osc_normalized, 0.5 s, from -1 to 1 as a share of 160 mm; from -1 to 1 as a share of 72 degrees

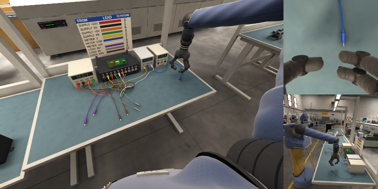R 785 -508 94, -6 5 -100, -80 -60 2, 23, tips 0 -23 159, 15 22 160, -15 22 160. Base. Head -15 48. Camera 133 -29 640, 64 -17 -75, -26 -97 0

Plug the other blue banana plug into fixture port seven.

[-0.025, -0.284, -0.375, 0.008, -0.010, 0.119, 0.70, 0.000, 0.000, 0.000, 0.000, 0.000, 0.000, 0.000, 0.000, 0.000, 0.000, 0.000, 0.000, 0.000, 0.000]
